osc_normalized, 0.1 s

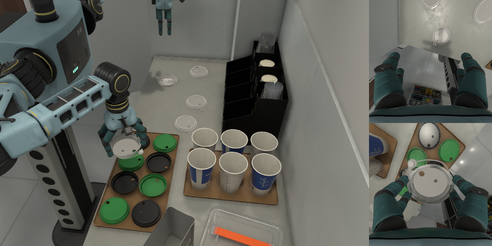R 335 -253 219, 1 -1 -100, -83 -56 0, 81, tips 19 -48 131, 19 49 132, -19 49 132, -19 -49 132. L 327 408 284, -7 8 -99, 28 -96 -10, 112, tips 19 66 131, 19 -66 131, -19 -66 131, -19 66 131. Base. Camera 591 -845 855, -10 74 -67, 99 13 0

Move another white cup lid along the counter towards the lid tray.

[0.000, 0.000, 0.000, 0.000, 0.000, 0.000, -0.18, 0.000, 0.000, 0.000, 0.000, 0.000, 0.000, 0.000, 0.000, 0.000, 0.000, 0.000, 0.000, 0.033, -0.062, -0.113, 0.007, -0.025, 0.234, -1.00, 0.000, 0.000, 0.000, 0.000, 0.000, 0.000, 0.000, 0.000, 0.000, 0.000, 0.000, 0.000, 0.000, 0.000, 0.000]
